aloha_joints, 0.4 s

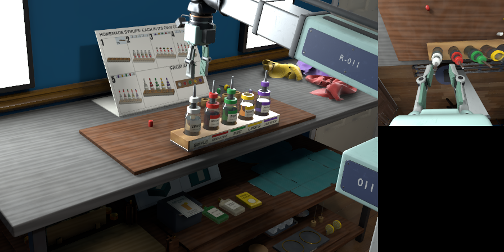R joints 88 100 99 99 0 -99 3, 70 -653 228, 0 -2 -100, -100 3 0, 36. Torso joints 655. Base. Camera 900 277 588, -60 -69 -39, -77 64 5
[1.540, 1.740, 0.099, 0.099, 0.000, -1.722, 0.056, 0.38, 0.655, 0.000, 0.000, 0.000]

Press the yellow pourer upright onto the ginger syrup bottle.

[1.689, 1.722, 0.131, 0.131, 0.007, -1.661, -0.093, 0.38, 0.655, 0.000, 0.000, 0.000]
